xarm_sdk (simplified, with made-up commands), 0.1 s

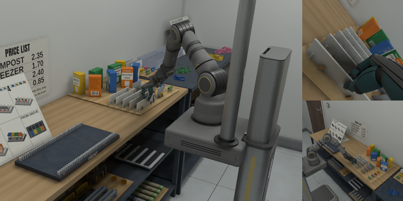R 481 -266 49, 0 -7 -100, 100 -3 0, 0, tips 13 32 105, 17 44 105, 4 44 104. Base. Camera -327 1377 757, 40 -84 -36, -89 -45 6
arm.set_servo_cartesian([480.6, -266.3, 49.2, 179.7, 4.2, 88.1])
arm.set_gripper_position(0)
arm.move_thumb(12.5, 31.9, 104.8)
arm.move_index(17.0, 43.8, 104.7)
arm.move_middle(4.5, 43.9, 104.0)
base.move(0.0, 0.0, 0.0)

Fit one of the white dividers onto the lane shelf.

arm.set_servo_cartesian([480.4, -266.2, 57.9, 179.7, 4.2, 88.1])
arm.set_gripper_position(5)
arm.move_thumb(12.7, 41.9, 101.5)
arm.move_index(16.8, 38.4, 102.6)
arm.move_middle(4.4, 39.4, 101.7)
base.move(-0.1, 0.2, 0.0)
